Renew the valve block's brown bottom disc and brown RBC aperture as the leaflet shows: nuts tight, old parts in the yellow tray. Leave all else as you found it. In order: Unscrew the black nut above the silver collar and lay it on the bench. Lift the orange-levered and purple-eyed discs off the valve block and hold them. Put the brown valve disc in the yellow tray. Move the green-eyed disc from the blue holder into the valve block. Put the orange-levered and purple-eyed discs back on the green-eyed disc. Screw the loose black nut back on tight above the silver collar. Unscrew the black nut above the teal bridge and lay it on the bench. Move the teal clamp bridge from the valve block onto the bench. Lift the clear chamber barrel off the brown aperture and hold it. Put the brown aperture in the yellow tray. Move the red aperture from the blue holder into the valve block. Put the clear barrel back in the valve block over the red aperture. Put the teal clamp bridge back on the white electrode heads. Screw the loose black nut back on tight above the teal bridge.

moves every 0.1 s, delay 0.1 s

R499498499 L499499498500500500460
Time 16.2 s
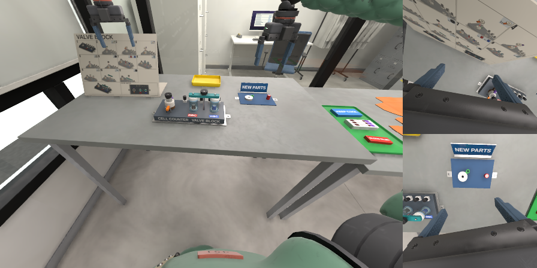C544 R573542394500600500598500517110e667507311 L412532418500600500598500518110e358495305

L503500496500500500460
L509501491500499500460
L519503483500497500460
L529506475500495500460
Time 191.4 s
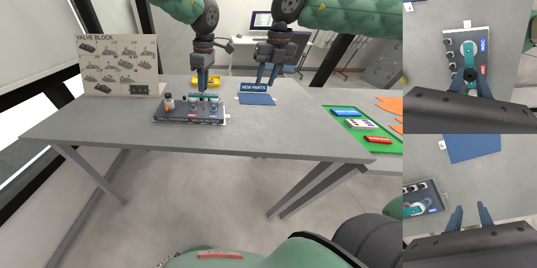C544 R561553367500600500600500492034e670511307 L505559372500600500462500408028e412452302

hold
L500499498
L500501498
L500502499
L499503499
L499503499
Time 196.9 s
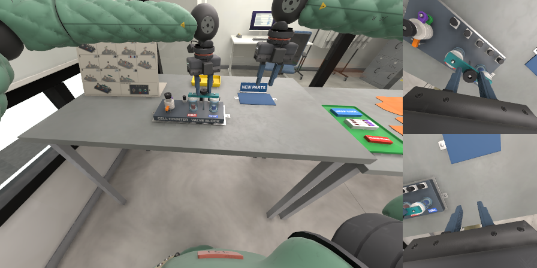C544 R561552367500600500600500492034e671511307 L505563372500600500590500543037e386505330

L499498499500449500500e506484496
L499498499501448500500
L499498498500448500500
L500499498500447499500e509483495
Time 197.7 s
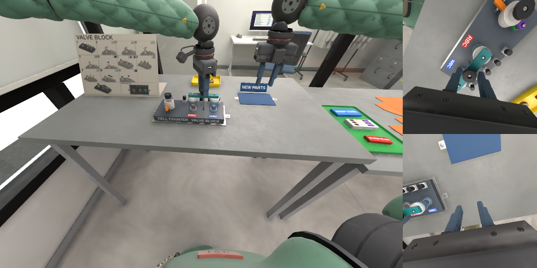C544 R561553367500600500600500492034e670511307 L505564372500600500456500590037e390487323

L499498498500449500500
L499499498500448500500e515479492
L499498499501447500500
L500498499501448500500
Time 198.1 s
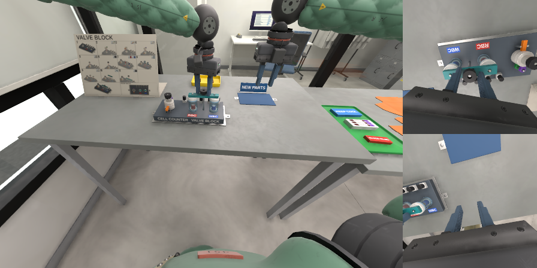C544 R561553367500600500600500492034e670511307 L505564372500600500406500533037e394477318

L499498499500448500500e520478491
L499499499500448500500
L499498499500447500500
L499499499500448500500e525478489
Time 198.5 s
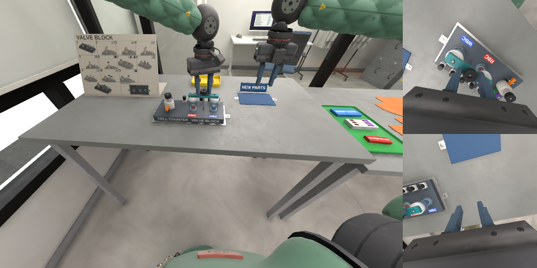C544 R561553367500600500600500492034e670511307 L505564372500600500410500457037e402465312

L499498499500456500500
L499498499500465500500
L499499499500480500500
hold
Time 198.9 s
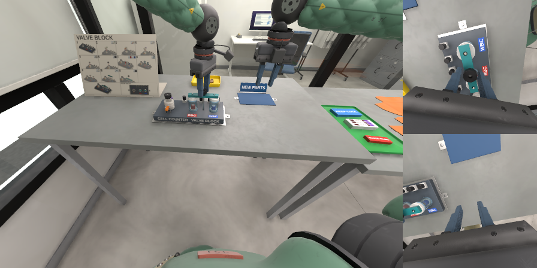C544 R561553367500600500600500492034e670511307 L505563372500600500456500410037e410455306

hold
L499498498500500500483
hold
hold
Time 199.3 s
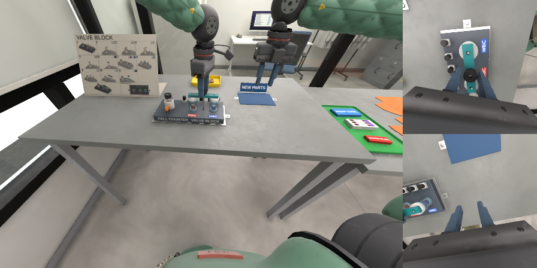C544 R561553367500600500600500492034e670511307 L505564372500600500462500408037e411454305

hold
hold
hold
L500499499500515499500
L500498499500530500500
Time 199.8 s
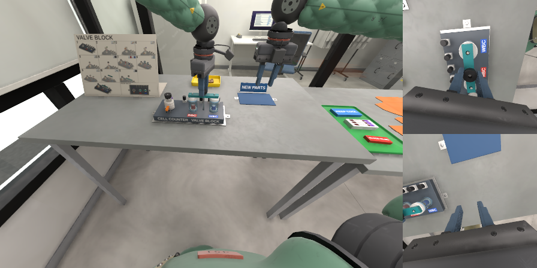C544 R561553367500600500600500492034e670511307 L505563372500600500454500411028e409456306

L500498499500541500500
L500498499500548499500e482529521
L500498499500552499500
L500498499500552500500
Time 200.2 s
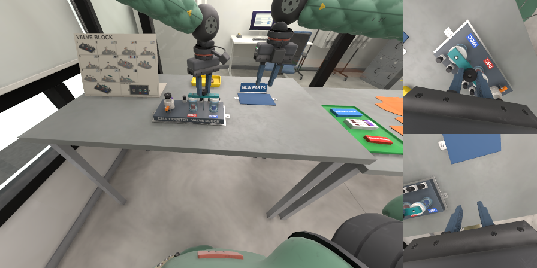C544 R561553367500600500600500492034e670511307 L505563372500600500412500452028e403462310

L500498499500552499500
L500498499500552499500e487532519
L499498499500553500500
L499498499500553500500
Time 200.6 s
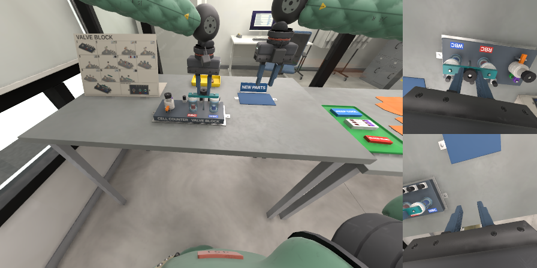C544 R561553367500600500600500492034e670511307 L505563372500600500404500528028e396474317

L499498499500553500500e492530517
L499498499500552500500
L499498499500553500500e495527514
L499498499500552500500
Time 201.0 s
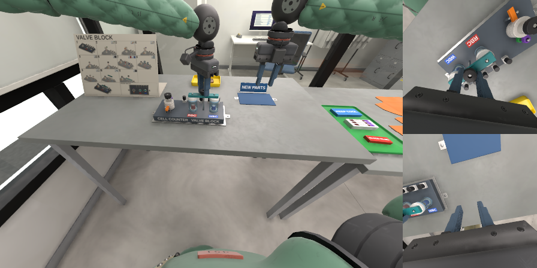C544 R561553367500600500600500492034e670511307 L505564372500600500453500588028e390486322

L499498499500551500500
L499499499500552500500e497525512
L499499499500552500500
L499499500500552500500
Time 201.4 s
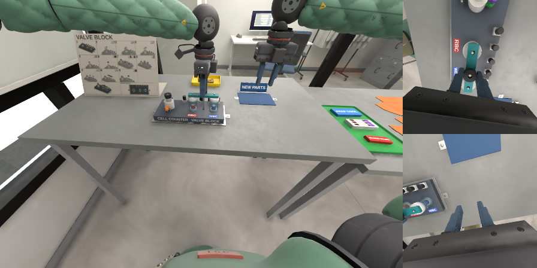C544 R561553367500600500600500492034e670511307 L505564372500600500528500596028e387495326

L498499500500553500500e499524510
L499499500500552500500
L499499500500552500500e501521509
L499499500500552500500
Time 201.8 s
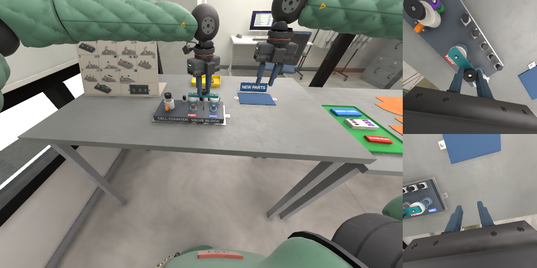C544 R561552367500600500600500492034e670511307 L505563372500600500592500539028e386506330

L499499500500552500500
L499499500500551500500e502519508
L499499500500553500500
L499499500501552500500
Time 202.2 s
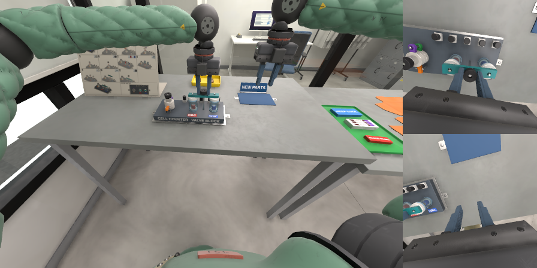C544 R561553367500600500600500492034e670511307 L505564372500600500596500471028e385512332

L499499500501544500500e503516506
L500499500501535500510
L500499500501521500509
hold
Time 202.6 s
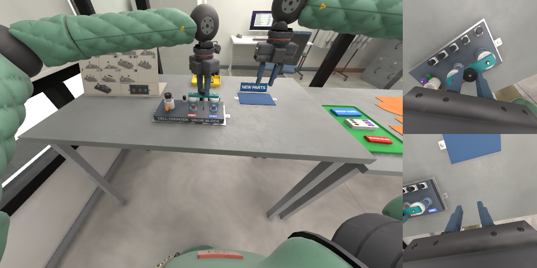C544 R561552367500600500600500492034e670511307 L505563372500600500563500422028e385518334

hold
L499498498500498500500
L499498498500485500500
L499499499500470500500e504493500
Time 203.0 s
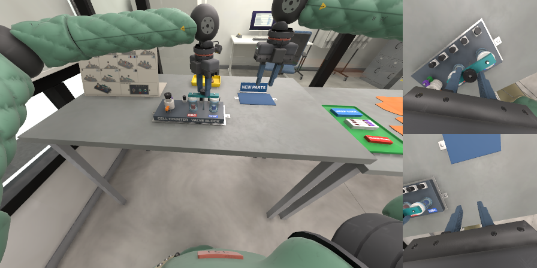C544 R561553367500600500600500492034e670511307 L505563372500600500564500423037e385518334

L499499499500457500500
L500498499500449500500
L500498498500445500500e503486497
L499498499500445499500
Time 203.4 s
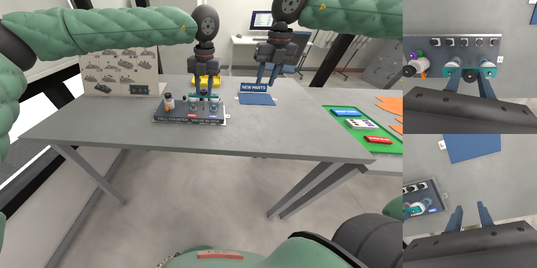C544 R561553367500600500600500492034e671511307 L505564372500600500598500480037e385513333

L499498499501445499500e503485496
L499499499500445500500
L499498498500446500500e506483496
L499498499500444500500
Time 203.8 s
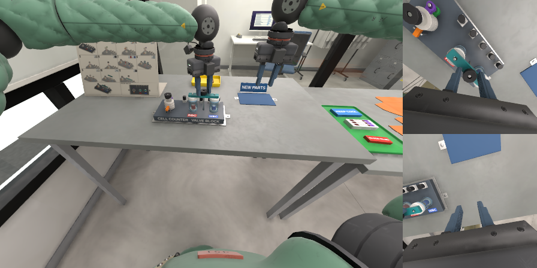C544 R561553367500600500600500492034e671511307 L505564372500600500581500558037e386505330

L499497499500444500500e507482495
L500498499500445499500
L499499498500445499500e508482495
L499499499500444500500
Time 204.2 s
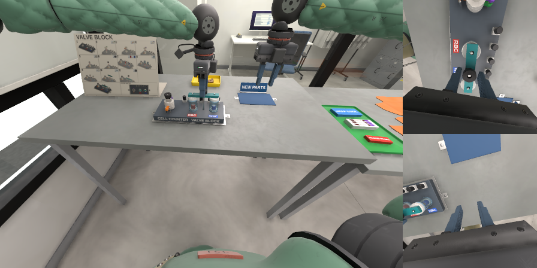C544 R561553367500600500600500492034e670511307 L505563372500600500511500599037e387496327

L500498499500444500500
L500498499500446500500e511480494
L499498499500445500500
L499498498500444500500
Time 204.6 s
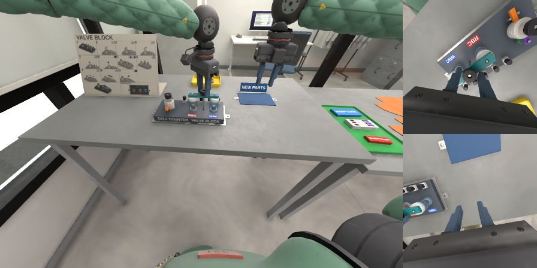C544 R561553367500600500600500492034e670511307 L505564372500600500434500575037e391486323

L499499498500445500500e515478491
L499498499500445500500
L499498499500445500500
L499498499500446500500e520476490
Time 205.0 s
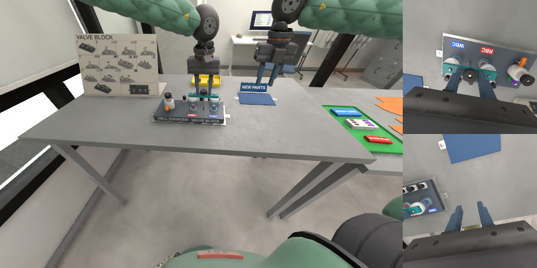C544 R561553367500600500600500492034e670511307 L505564372500600500400500490037e397472316

L499498499500454500500
L500498499501462500500
L499499499500478500500
hold
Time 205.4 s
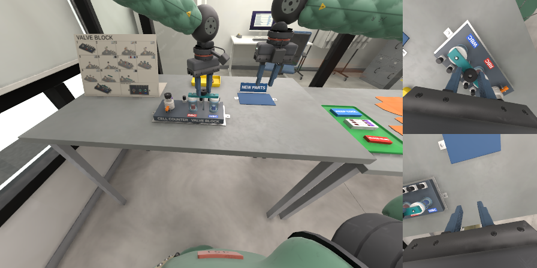C544 R561553367500600500600500492034e670511307 L505564372500600500419501441037e402464311

hold
L499499499501501500483
hold
L499498498500500500500
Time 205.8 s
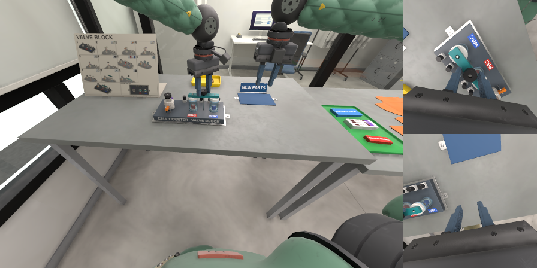C544 R561553367500600500600500492034e670511307 L505564372500600500420501439030e403463311

hold
hold
hold
L500498498500515500500
L500498498500532500500
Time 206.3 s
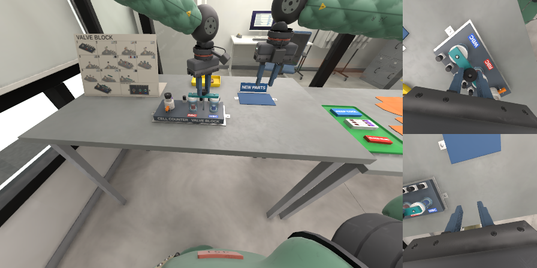C544 R561553367500600500600500492034e670511307 L505564372500600500419500442028e403463311

L500498498500544500500
L500498498500551500500e488530519
L500498498500554500500
L500498498500557500500
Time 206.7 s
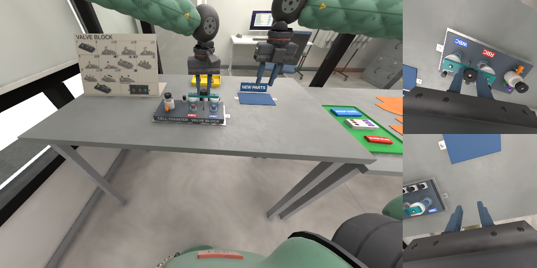C544 R561552367500600500600500492034e670511307 L505564372500600500401500516028e395475317

L499498498500556500500e491531518
L499498498500556500500
L499498498500554500500
L499498498500554500500e495528514
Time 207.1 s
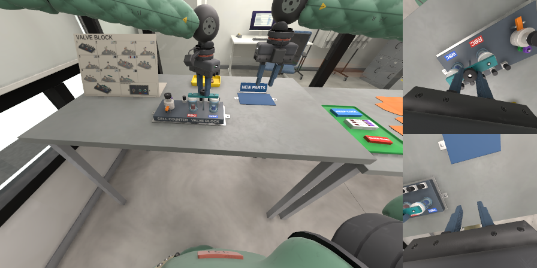C544 R561553367500600500600500492034e670511307 L505564372500600500437500578028e391484322

L499498499500556500500
L499498499500555500500
L498498499500555500500e498526512
L498498499500555500500
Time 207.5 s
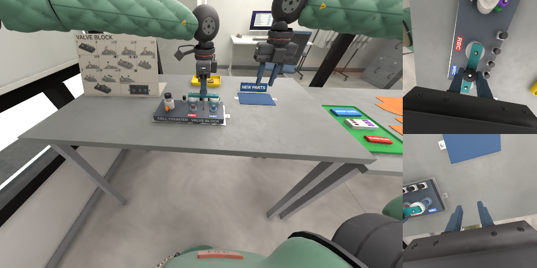C544 R561553367500600500600500492034e670511307 L505564372500600500516500599028e388495326

L498498500500555500500
L498498500500555500500e500523510
L499498500500555500500
L499498500500555500500
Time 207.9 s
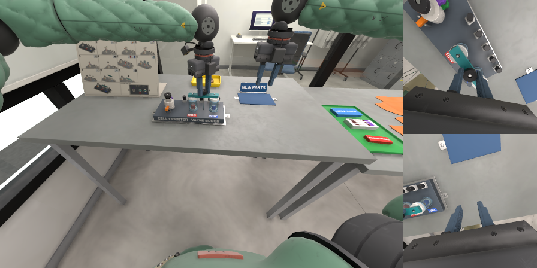C544 R561552367500600500600500492034e670511307 L505564372500600500584500554028e386504330

L499498500500555500500e502521509
L499498500500556500500
L499498500501556500500e503520508
L499498501501554500500
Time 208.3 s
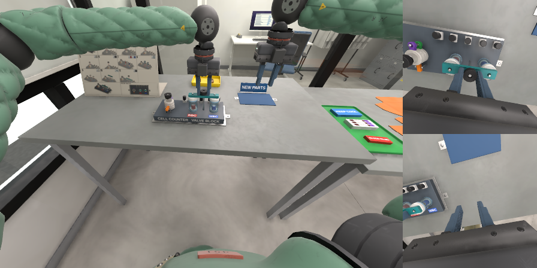C544 R561553367500600500600500492034e670511307 L505564372500600500597500474028e385512332

L500498500501546500500
L500498500501537500510e504511505
L500498500500522500509
hold
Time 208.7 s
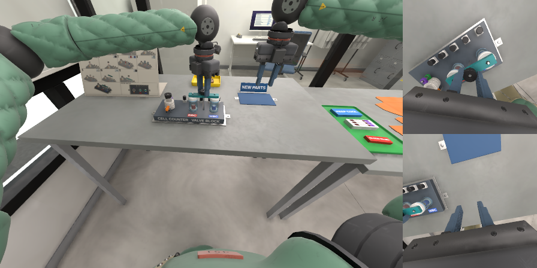C544 R561553367500600500600500492034e671511307 L505564372500600500563500422029e385518334

hold
L499499499501497500500
L499499499501485500500
L499498499500470499500
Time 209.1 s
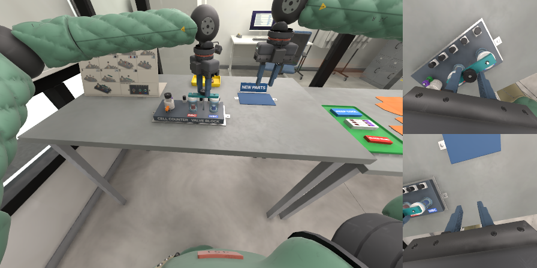C544 R561553367500600500600500492034e670511307 L505564372500600500564500423037e385518334

L500498498500456499500e502490498
L499498499500449500500
L500498499500445500500
L500499499500444500500e504486497
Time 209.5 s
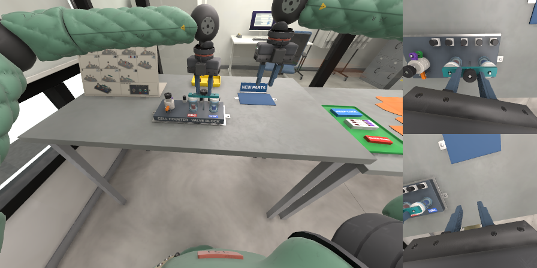C544 R561553367500600500600500492034e670511307 L505564372500600500598500479037e385513333

L499498499500445500500
L499498498500444500500e504484496
L499498498500445499500
L499498499500446500500e505484496
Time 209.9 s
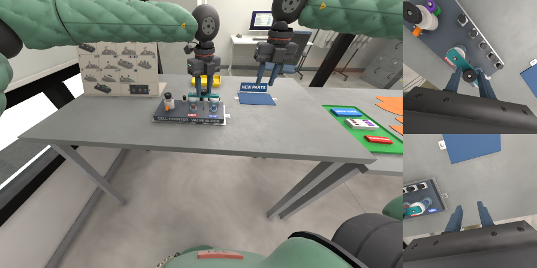C544 R561552367500600500600500492034e670511307 L505564372500600500581500559037e386505330

L499499499500446500500
L499499499500444500500e507482495
L499498499500444500500
L500497499501445500500
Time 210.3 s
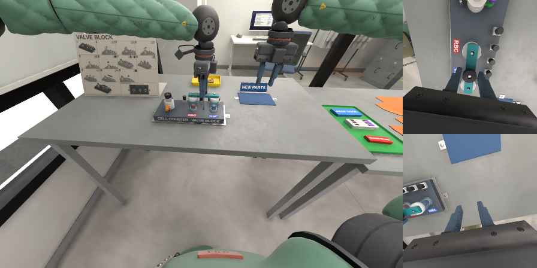C544 R561553367500600500600500492034e670511307 L505564372500600500511500599037e387497327

L500498498500445500500e509481494
L499499499500446499500
L499498499500444500500e512478493
L499498499500444500500
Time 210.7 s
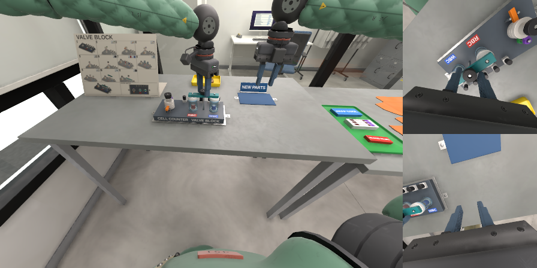C544 R561552367500600500600500492034e670511307 L505564372500600500434500575037e390487323

L500498499501445500500
L499499498500445500500e516477491
L499498498500446500500
L499498499500447500500
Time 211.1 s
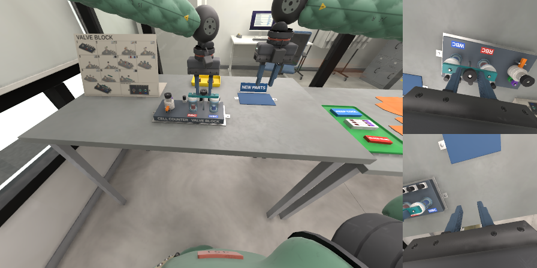C544 R561553367500600500600500492034e670511307 L505564372500600500400500501037e395475318

L499498499500452500500
L499498499500462500500e518484493
L499498499500478500500
hold
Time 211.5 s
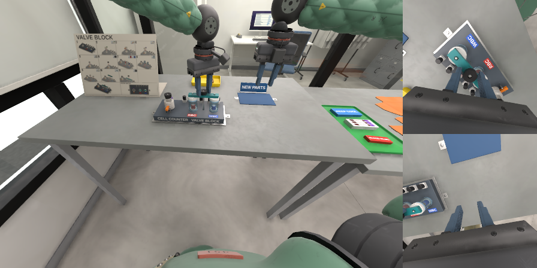C544 R561553367500600500600500492034e670510307 L505564372500600500419500441037e401465312

hold
L499499499501500500483
hold
hold
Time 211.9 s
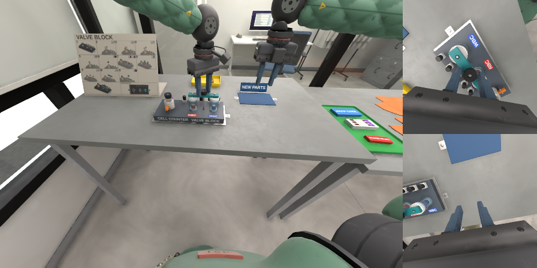C544 R561552367500600500600500492034e670510307 L505564372500600500421500439029e402464311

hold
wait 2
L500498498500515500500
L500498498500531500500
L500498498500543500500
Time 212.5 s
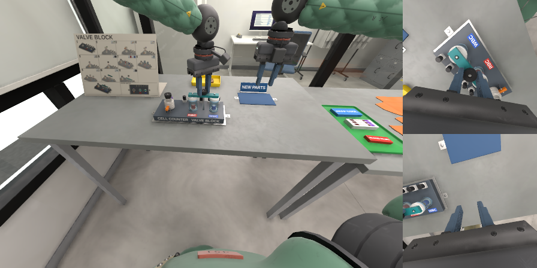C544 R561552367500600500600500492034e670511307 L505564372500600501413500452028e400467313

L500498498500551500500e487531520
L500498498500554500500
L500499498500556500500e490532519
L500499498500555500500
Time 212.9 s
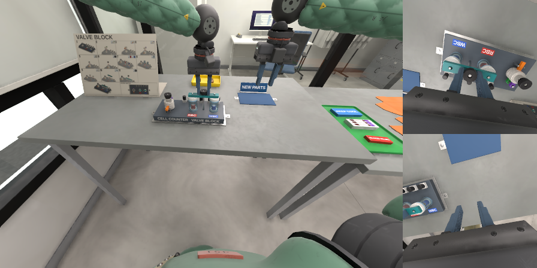C544 R561553367500600500600500492034e670511307 L505564372500600501401500514028e395476318

L499499498500554500500
L499499498500554500500e494530516
L499499498500554500500
L499499499500555500500e497528514
